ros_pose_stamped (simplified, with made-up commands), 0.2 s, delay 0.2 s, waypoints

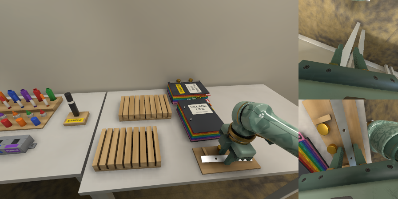R 361 -347 878, 0 0 -100, -98 18 0, 28. L 294 149 662, 19 -22 -96, 8 97 -21, 28. Base. Head -12 37. Camera 171 -19 1337, 78 -17 -60, -21 -98 0
right_pose: {position: {x: 0.3609, y: -0.3468, z: 0.8775}, orientation: {x: 0.638, y: -0.770, z: 0.001, w: 0.002}}
right_gripper: {position: 0.0284}
left_pose: {position: {x: 0.2935, y: 0.1487, z: 0.6619}, orientation: {x: 0.030, y: 0.988, z: -0.109, w: 0.102}}
left_gripper: {position: 0.0285}
base: {forward: 0.0000, left: 0.0000, turn_left: 0.000}
head: {pan: -0.214, tilt: 0.649}

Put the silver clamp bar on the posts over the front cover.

right_pose: {position: {x: 0.3605, y: -0.3465, z: 0.8725}, orientation: {x: 0.638, y: -0.770, z: 0.003, w: 0.002}}
left_pose: {position: {x: 0.2943, y: 0.1497, z: 0.6610}, orientation: {x: 0.030, y: 0.988, z: -0.109, w: 0.102}}
base: {forward: 0.0000, left: 0.0001, turn_left: 0.000}
